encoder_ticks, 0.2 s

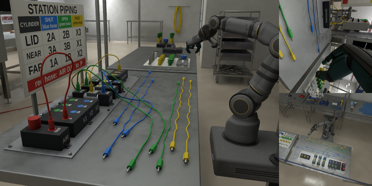R joints 29 -31 -15 114 -9 44 -59, 281 -287 165, -4 -69 -72, 100 0 -5, 11, tips 13 23 104, 13 56 105, 5 36 62. Torso joints 350. Base. Camera 293 1011 357, 19 -93 -31, -98 -20 0
2382,1695,1881,3341,1945,2546,1382,11,13,23,104,13,56,105,5,36,62,350,0,0,2048

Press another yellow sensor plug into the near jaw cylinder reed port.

2390,1676,1872,3458,1934,2448,1387,11,13,22,105,13,56,105,5,36,62,350,0,0,2048
